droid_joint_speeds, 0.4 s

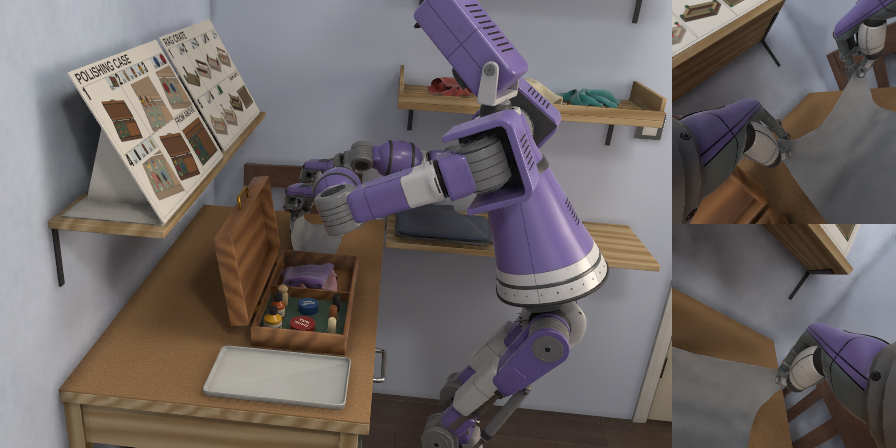R joints 57 42 -39 89 19 -42 39, 653 -257 116, 40 1 -91, 91 4 41, 0, tips 15 40 124, 17 53 125, 7 45 63, -10 43 56. L joints 86 16 -87 90 9 -68 81, 593 -58 115, 34 -5 -94, -93 13 -34, 0, tips 15 -43 123, 23 -51 124, 6 -45 62, -10 -43 56. Torso joints 464. Base. Camera -147 1474 826, 34 -85 -39, -92 -39 5

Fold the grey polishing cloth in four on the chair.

[-0.01, 0.04, -0.01, 0.02, 0.07, 0.00, -0.02, 1.00, 0.000, 0.000, 0.000, 0.000, 0.000, 0.000, 0.000, 0.000, 0.000, 0.000, 0.000, 0.000, -0.01, -0.02, 0.01, -0.02, 0.03, -0.04, 0.00, 1.00, 0.000, 0.000, 0.000, 0.000, 0.000, 0.000, 0.000, 0.000, 0.000, 0.000, 0.000, 0.000, 0.000, 0.000, 0.000, 0.000]
